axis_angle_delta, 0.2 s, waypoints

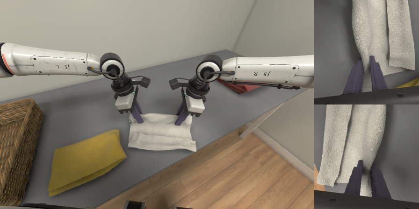R 456 -54 827, 1 21 -98, 100 7 2, 18. L 451 113 826, 3 -21 -98, -100 -7 -2, 15. Base. Head 6 46. Camera 150 8 1234, 69 7 -72, 10 -100 0

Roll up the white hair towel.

right position: 4.0 0.3 7.5; rotation: -0.01 -1.00 -0.01 4.3; gripper: 1.1
left position: 3.9 0.5 7.5; rotation: 0.19 -0.98 0.05 4.6; gripper: 0.8
base: 0.0 0.0 0.0
head: -0.4 -0.1
